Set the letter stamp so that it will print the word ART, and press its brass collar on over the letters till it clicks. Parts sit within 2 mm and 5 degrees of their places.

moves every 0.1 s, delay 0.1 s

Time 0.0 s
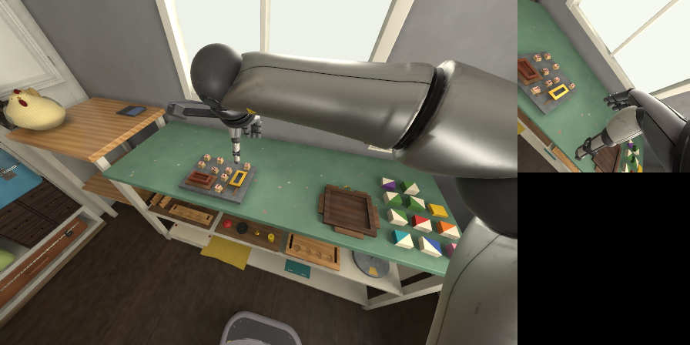C546 R493561329500600500526500597081t513490603i518589604m503590605r489590602e551521266

hold
B501502500
B502508499
R499500500 B505516499
B507525498
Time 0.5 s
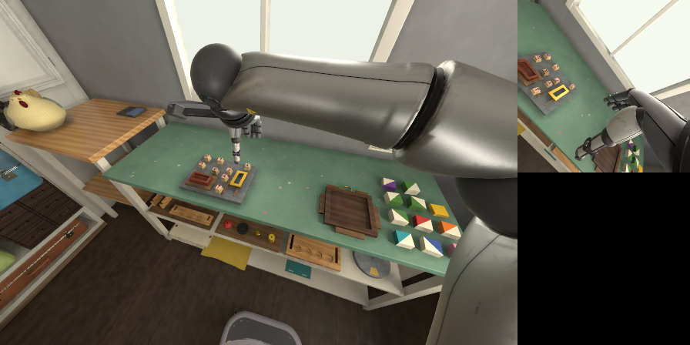C546 R492561329500600500526500597081t513490603i518589604m503590605r489590602e551521266

B510532498
B512539497
B514546496
B515552496
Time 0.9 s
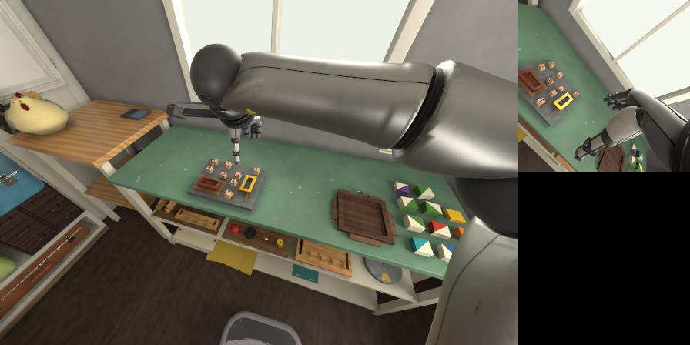C546 R492561329500600500526500597081t513490603i518589604m503590605r489590602e553521265

B517557496
B518561495
B519564495
B520566495
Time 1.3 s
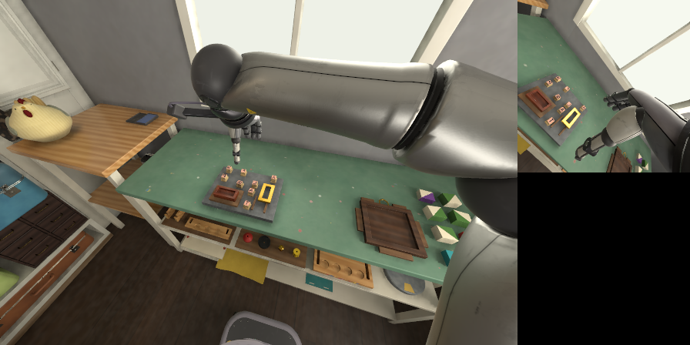C546 R493561329500600500526500597081t513490603i518589604m503590605r489590602e554521264

B521568495
B520568495
B520567495
B520566495
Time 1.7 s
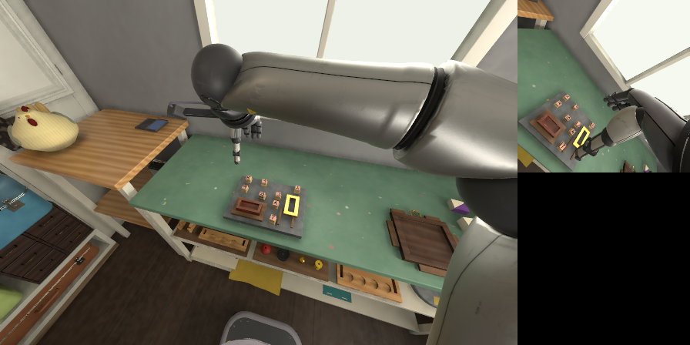C546 R493561329500600500526500597081t513490603i518589604m503590605r489590602e555521264

B519563495
B518559495
B516555495
R501499499 B515550496
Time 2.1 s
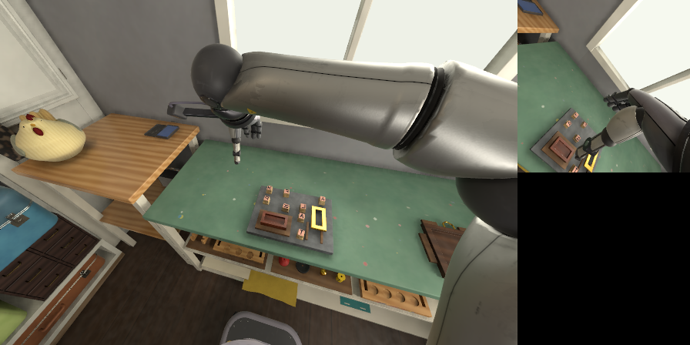C546 R493561329500600500526500597081t513490603i518589604m503590605r489590602e554521264

B513543497
B511536497
B509529498
B506522498
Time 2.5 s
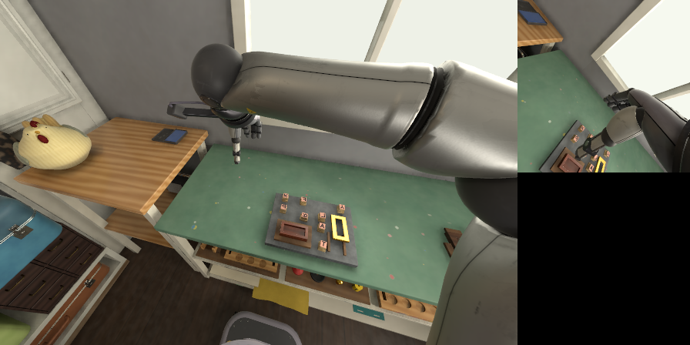C546 R493561329500600500526500597081t513490603i518589604m503590605r489590602e553521264

B504513499
B502505500
hold
hold
